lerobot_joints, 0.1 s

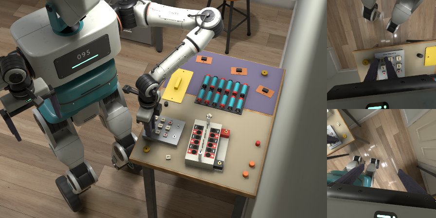R joints 128 63 -83 131 -49 107 -105, 259 -240 293, 0 0 -100, 0 -100 0, 128. L joints 102 35 -113 126 88 -71 -56, 337 120 41, 0 0 -100, -57 82 0, 25. Torso joints 349. Base. Camera 1114 -363 1384, -49 35 -80, 59 80 -2
{"right_j1.pos": 128.0, "right_j2.pos": 63.2, "right_j3.pos": -83.5, "right_j4.pos": 130.9, "right_j5.pos": -49.0, "right_j6.pos": 107.4, "right_j7.pos": -104.8, "right_grip.pos": 100, "left_j1.pos": 102.0, "left_j2.pos": 35.0, "left_j3.pos": -113.5, "left_j4.pos": 125.6, "left_j5.pos": 88.3, "left_j6.pos": -70.8, "left_j7.pos": -56.1, "left_grip.pos": 20, "t1.pos": 348.8, "forward.pos": 0.0, "left.pos": 0.0, "turn_left.pos": 0.0}

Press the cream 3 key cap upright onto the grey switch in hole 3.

{"right_j1.pos": 127.9, "right_j2.pos": 63.3, "right_j3.pos": -83.5, "right_j4.pos": 131.0, "right_j5.pos": -49.1, "right_j6.pos": 107.3, "right_j7.pos": -104.8, "right_grip.pos": 100, "left_j1.pos": 102.1, "left_j2.pos": 35.1, "left_j3.pos": -113.4, "left_j4.pos": 125.6, "left_j5.pos": 88.5, "left_j6.pos": -71.0, "left_j7.pos": -56.2, "left_grip.pos": 25, "t1.pos": 348.9, "forward.pos": 0.0, "left.pos": 0.1, "turn_left.pos": 0.0}
